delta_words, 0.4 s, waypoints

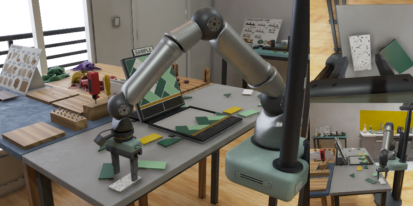R -111 542 959, 0 100 1, -78 0 62, 65. Base. Camera 581, -1 31 95, 100 3 0

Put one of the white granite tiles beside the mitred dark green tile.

R left 2 down 19 near 2 tipaway 0 B500500500
